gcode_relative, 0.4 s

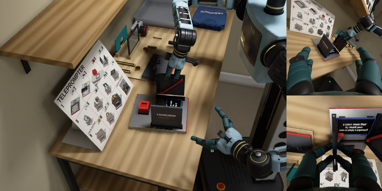R 410 -52 152, 26 -5 -96, 19 98 0, 1, tips 18 -8 130, 19 9 130, -19 9 131, -19 -8 130. L 313 293 214, 48 -85 -20, -68 -51 53, 112, tips 19 66 131, 19 -66 131, -19 -66 131, -19 66 131. Base. Camera 521 958 1024, 1 -72 -69, -100 3 -5

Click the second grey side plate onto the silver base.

T1 G91 G1 X0.5 Y-0.6 Z-3.3 A0.0 B0.0 C0.0 S0.0
